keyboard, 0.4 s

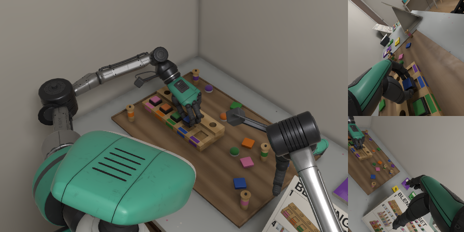R 209 649 543, 1 100 0, 52 0 85, 96, tips 15 -12 123, 21 106 124, 4 106 125, -13 107 122, -28 104 102. L 27 939 999, 18 98 -3, -66 14 74, 31, tips 15 -23 124, 23 -69 125, 6 -69 125, -10 -42 59, -21 -41 54. Base. Camera 1009, -1 68 73, 100 2 0

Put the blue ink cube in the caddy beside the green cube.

L> a5 f11 s1 i1 q1 x16 index -1 0 0 ring 0 -1 -1 little -1 0 -1
